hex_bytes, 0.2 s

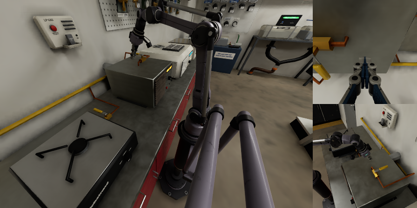R -161 218 751, -38 91 17, -44 -1 -90, 0. Camera 535, 0 65 76, 100 0 0

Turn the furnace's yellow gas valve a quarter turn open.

80C7917FF800800800FFF
